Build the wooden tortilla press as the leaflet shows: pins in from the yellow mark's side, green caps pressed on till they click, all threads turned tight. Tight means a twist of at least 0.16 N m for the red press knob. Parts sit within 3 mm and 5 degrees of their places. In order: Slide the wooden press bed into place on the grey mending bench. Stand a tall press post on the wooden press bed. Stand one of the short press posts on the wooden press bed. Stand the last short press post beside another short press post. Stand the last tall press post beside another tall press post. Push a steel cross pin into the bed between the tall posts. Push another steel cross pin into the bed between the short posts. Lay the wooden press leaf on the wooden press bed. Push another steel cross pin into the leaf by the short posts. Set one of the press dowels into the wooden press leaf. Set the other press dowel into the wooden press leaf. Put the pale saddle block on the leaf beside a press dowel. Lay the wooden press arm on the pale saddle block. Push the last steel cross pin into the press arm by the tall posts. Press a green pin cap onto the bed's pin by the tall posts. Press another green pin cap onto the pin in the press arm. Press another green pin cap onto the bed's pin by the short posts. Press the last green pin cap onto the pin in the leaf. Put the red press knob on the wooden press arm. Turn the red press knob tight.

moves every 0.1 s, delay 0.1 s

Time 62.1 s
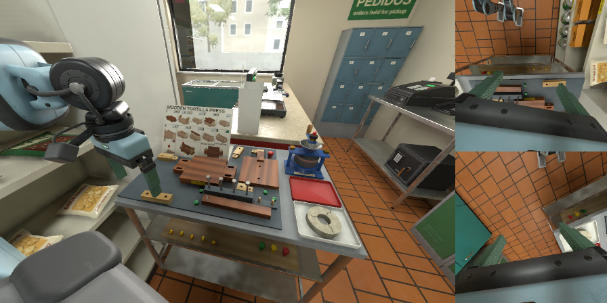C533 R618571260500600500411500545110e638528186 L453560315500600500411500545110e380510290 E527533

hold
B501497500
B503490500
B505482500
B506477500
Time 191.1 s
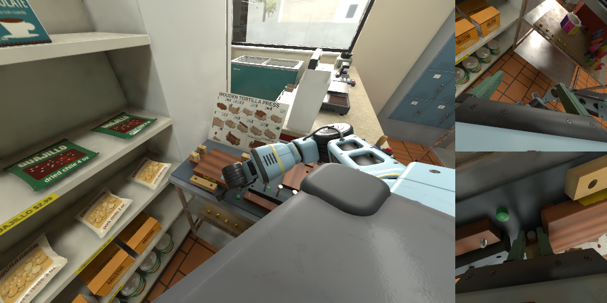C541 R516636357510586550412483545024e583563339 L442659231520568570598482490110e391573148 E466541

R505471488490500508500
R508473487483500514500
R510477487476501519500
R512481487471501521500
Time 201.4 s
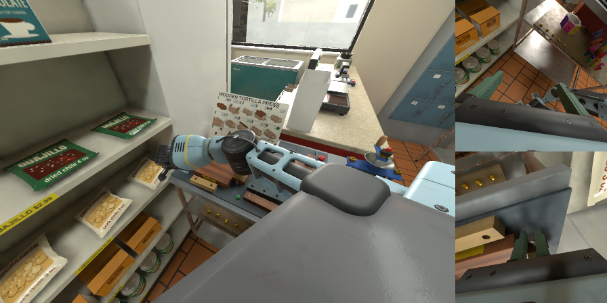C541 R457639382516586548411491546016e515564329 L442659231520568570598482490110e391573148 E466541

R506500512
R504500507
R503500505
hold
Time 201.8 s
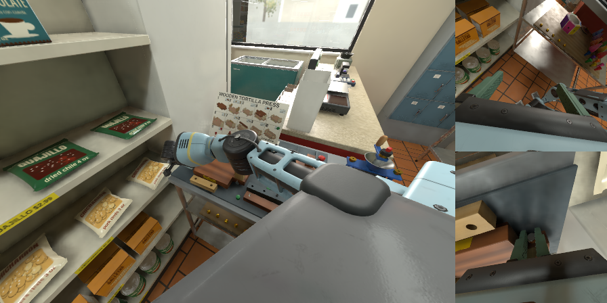C541 R460639387516586548411491546016e516564329 L442659231520568570598482490110e391573148 E466541

hold
R500500501501500500510
R500500501501500500508
R501500501
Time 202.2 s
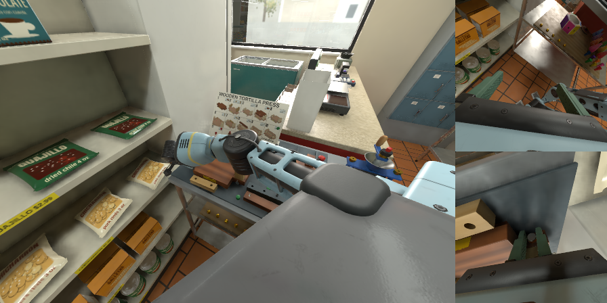C541 R460639387516586548411491545025e516564329 L442659231520568570598482490110e391573148 E466541

hold
hold
hold
R499493498
R499485495
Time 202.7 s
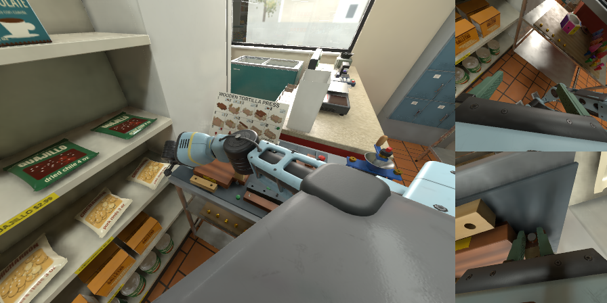C541 R461639387516586548411491546024e517563330 L442659231520568570598481490110e391573148 E466541

R504476493500501501500
R511470493499503501500
R524462497499506502500
R535459499498509504500
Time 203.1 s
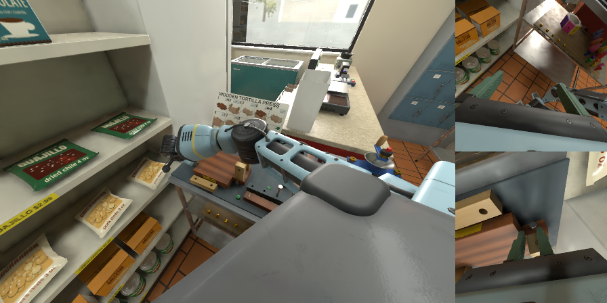C541 R464628385516586548413490548024e527554337 L442659231520568570598482490110e391573148 E466541

R544460501497512505500
R549467501497514505540
R555475500497516505540
R558482500496517506540
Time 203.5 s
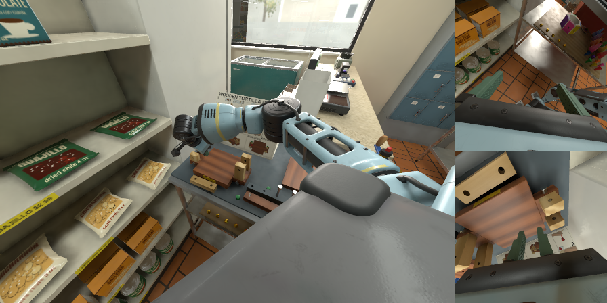C541 R483612385518589542424485564035e550545344 L442659231520568570598482490110e391573148 E466541

R561487500496519506540
R561491500497519505538
R561495501497519504500
R560498501497519504500
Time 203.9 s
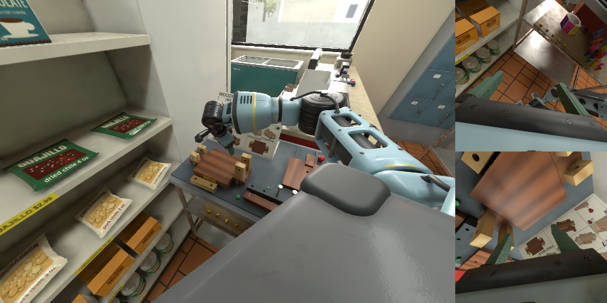C541 R510607385520593532447483583093e575543344 L442659231520568570598481490110e391573148 E466541

R560500501497519504500
R561502501497520503500
R561504502497523503500
R561506503497525503500
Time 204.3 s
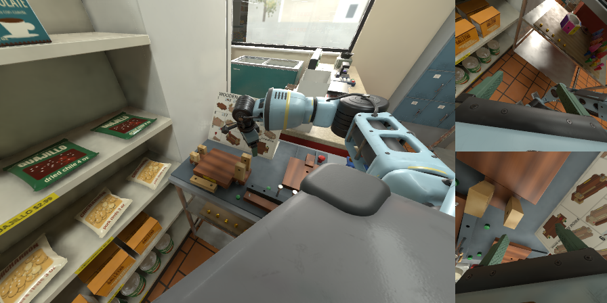C541 R537607385523595521475485596095e595544337 L442659231520568570598481490110e391573148 E466541

R561508504497525502500e531499484
R561508505497525501500
R560508507497523500500
R561509507498521500500
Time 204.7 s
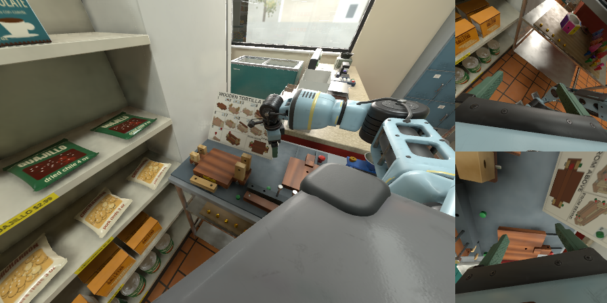C541 R564610387525597507514489598095e607544331 L442659231520568570598482490110e391573148 E466541

R562509506498518499500
R561510504499515499500
R558512502499511499500
R555513501499508499500
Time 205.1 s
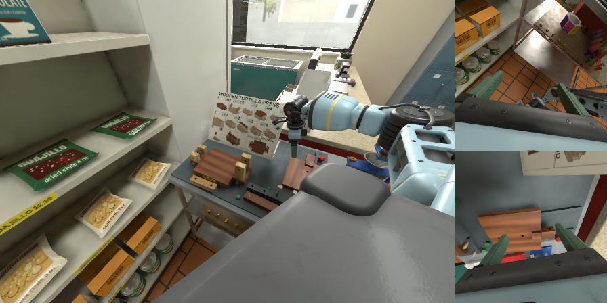C541 R591615390527596498538491592095e615545324 L442659231520568570598482490110e391573148 E466541

R543517500500506500500
R529520499500504500500
R515518499
R505513500
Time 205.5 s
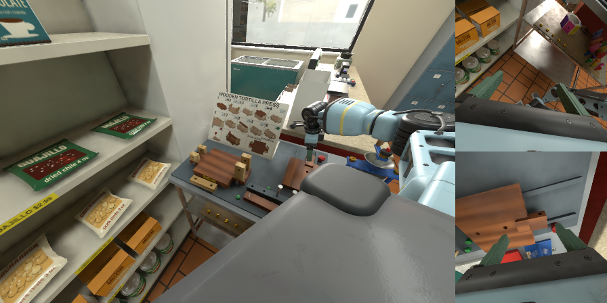C541 R608622389527596495546492588095e617547322 L442659231520568570598482490110e391573148 E466541

hold
hold
R499500500
hold
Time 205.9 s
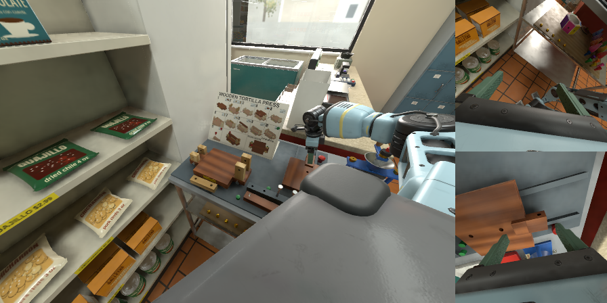C541 R609625389527596495546492589095e617547322 L442659231520568570598482490110e391573148 E466541

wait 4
R500500501
hold
hold
hold
R501504500
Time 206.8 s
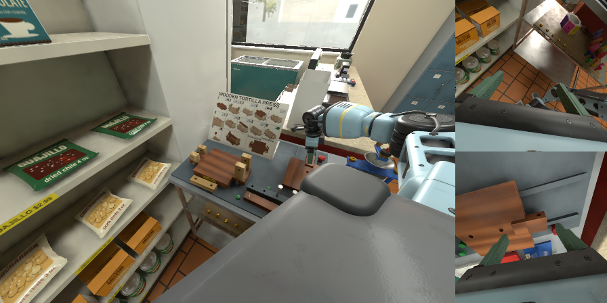C541 R609625390527596495546492589095e617547323 L442659231520568570598482490110e391573148 E466541

R502508499
R502514499
R502517500
R502515500
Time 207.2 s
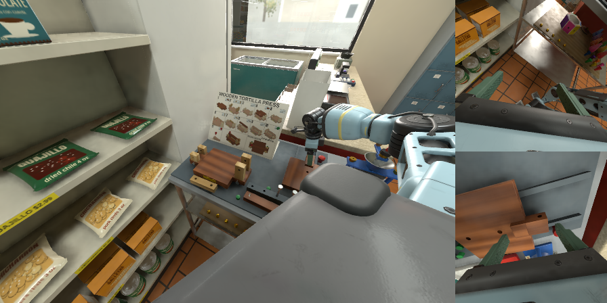C541 R610629389527596495546492589095e616549323 L442659231520568570598482490110e391573148 E466541

R501511500
R501506499
hold
hold
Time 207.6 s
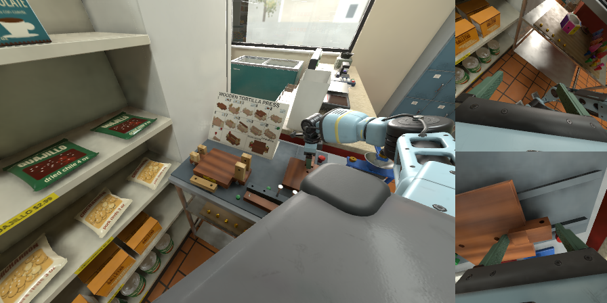C541 R610633389527596495546492589095e615549324 L442659231520568570598482490110e391573148 E466541

R500500500501500499460
R500500500501500499460
R500500500500500500460
R500500500499500500460
